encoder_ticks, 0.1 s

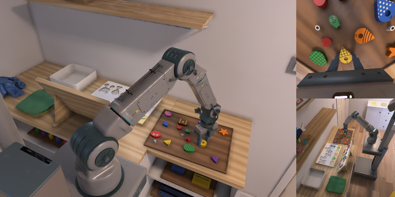R joints 22 59 -8 90 12 32 -91, 556 -261 26, 0 -1 -100, 81 -58 1, 40. Torso joints 612. Base. Camera -262 -325 861, 73 34 -59, 44 -90 2
2298,2718,1957,3072,2185,2408,1014,40,612,0,0,2048

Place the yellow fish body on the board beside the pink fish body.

2298,2716,1957,3072,2185,2409,1015,0,612,0,0,2048
